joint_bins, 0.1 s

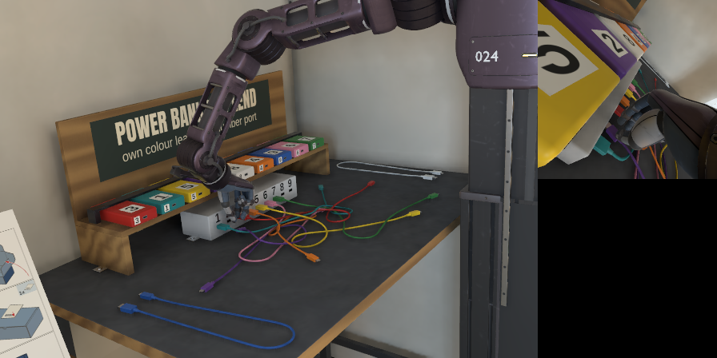R joints 60 80 -121 69 -80 73 -12, 149 -558 885, -8 0 -100, -100 3 8, 7, tips 13 30 104, 21 49 106, 5 49 105, -9 35 54, -18 33 48. Torso joints 809. Base. Camera 1058 238 1322, -76 -58 -29, -59 81 -9

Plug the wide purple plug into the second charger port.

133 137 131 149 118 130 142 47 128 128 128 128 128 128 128 128 128 128 128 128 128 128 128 128 128 128 128
